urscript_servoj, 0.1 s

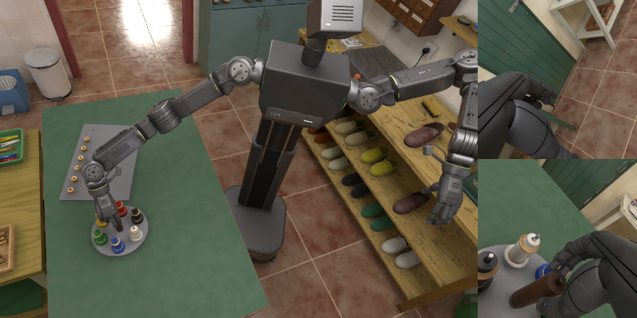R joints 33 49 -10 37 85 -71 -83, 498 -541 119, 0 0 -100, 77 64 0, 33, tips 13 17 105, 20 62 106, 5 62 106, -8 34 55, -18 33 50. L joints 32 123 -31 126 101 -43 23, 393 410 444, 0 0 -100, -100 0 0, 81, tips 13 10 103, 18 -89 104, 3 -90 105, -11 -90 102, -24 -88 86. Torso joints 925. Base. Camera 920 -145 1156, -61 -1 -79, -18 98 12
servoj([0.5767, 0.8598, -0.1765, 0.6406, 1.4764, -1.2428, -1.4475]) # right
rq_move(151) # right
set_thumb([0.013, 0.017, 0.105]) # right
set_index([0.020, 0.062, 0.106]) # right
set_middle([0.005, 0.062, 0.106]) # right
set_ring([-0.008, 0.034, 0.055]) # right
set_little([-0.018, 0.033, 0.050]) # right
servoj([0.5534, 2.1419, -0.5444, 2.1998, 1.7686, -0.7508, 0.4047]) # left
rq_move(0) # left
set_thumb([0.013, 0.010, 0.103]) # left
set_index([0.018, -0.089, 0.104]) # left
set_middle([0.003, -0.090, 0.105]) # left
set_ring([-0.011, -0.090, 0.102]) # left
set_little([-0.024, -0.088, 0.086]) # left
set_torso([0.925])
set_base([0.000, 0.000, 0.0000])

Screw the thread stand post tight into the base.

servoj([0.5534, 0.8652, -0.1687, 0.6720, 1.4789, -1.2307, -1.4160]) # right
rq_move(168) # right
set_thumb([0.013, 0.021, 0.105]) # right
set_index([0.020, 0.058, 0.106]) # right
set_middle([0.005, 0.059, 0.106]) # right
set_little([-0.018, 0.032, 0.049]) # right
